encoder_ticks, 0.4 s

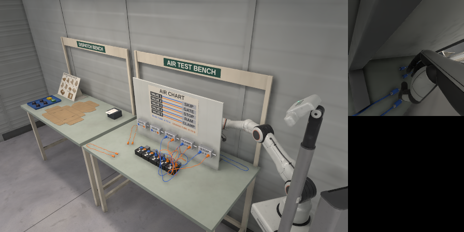R joints -9 57 58 28 53 -109, 830 227 901, 21 -5 -98, 27 96 1, 22, tips 23 36 154, 24 97 156, 9 62 106, -14 57 94, -30 56 84. Torso joints 547. Base. Camera -693 837 2063, 86 -20 -46, -24 -97 -2
1950,2693,2712,2370,2653,805,22,23,36,154,24,97,156,9,62,106,-14,57,94,-30,56,84,547,0,0,2048

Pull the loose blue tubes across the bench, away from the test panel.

1938,2771,2605,2400,2656,658,22,23,36,154,24,97,156,9,62,105,-14,57,93,-30,56,84,548,0,0,2048
